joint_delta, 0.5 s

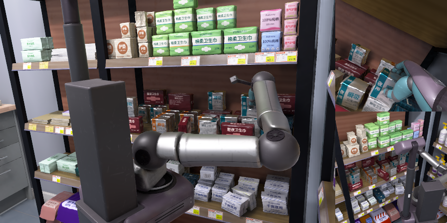R joints 66 84 110 98 -81 42 15, 628 8 1057, 33 42 -84, 81 32 48, 35, tips 15 21 124, 21 71 125, 4 70 125, -13 69 122, -27 70 109. Torso joints 607. Base. Camera -391 -607 1330, 64 73 -25, 74 -67 -7

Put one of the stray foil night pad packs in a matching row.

R494474520479526518497486t500505500i500498500m500497500r500496500l500497500 B500500500
